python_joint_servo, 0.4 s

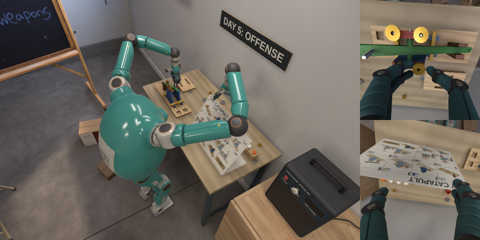R joints 110 73 -66 98 111 -106 -36, 453 -239 339, 0 0 -100, 0 100 0, 126, tips 0 -75 146, 12 74 147, -12 74 147. L joints 125 71 -118 98 -63 68 118, 490 269 179, -3 -3 -100, 20 98 -3, 25, tips 0 22 146, 12 -21 147, -12 -21 146. Torso joints 462. Base. Camera -309 -760 1204, 42 51 -75, 77 -64 -1
right.servo_j([1.923, 1.280, -1.152, 1.717, 1.934, -1.844, -0.632])
right.gripper.move(0.126)
right.move_thumb(0.000, -0.075, 0.146)
right.move_index(0.012, 0.074, 0.147)
right.move_middle(-0.012, 0.074, 0.147)
left.servo_j([2.182, 1.242, -2.051, 1.706, -1.099, 1.188, 2.051])
left.gripper.move(0.025)
left.move_thumb(0.000, 0.022, 0.146)
left.move_index(0.012, -0.021, 0.147)
left.move_middle(-0.012, -0.021, 0.146)
torso.move(0.462)
base.move(0.000, 0.000, 0.000)

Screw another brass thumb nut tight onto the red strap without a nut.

right.servo_j([1.916, 1.276, -1.156, 1.713, 1.931, -1.840, -0.635])
left.servo_j([2.254, 1.221, -2.169, 1.730, -1.066, 1.112, 2.780])
left.move_middle(-0.012, -0.020, 0.146)
torso.move(0.463)
